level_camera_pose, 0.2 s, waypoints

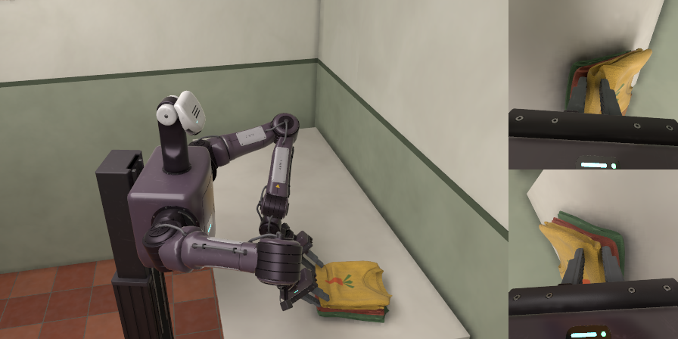R 177 1020 1004, 74 67 9, -67 74 9, 25. L 182 1023 1155, 72 67 -16, 68 -73 2, 18. Base. Camera 1087, -1 49 87, 100 2 0
R544755501574567509433574509025 L545756539572567484568427502018 B500500500

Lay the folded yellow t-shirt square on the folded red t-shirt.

R544755501573567508432573509042 L546755538572567484568427502047
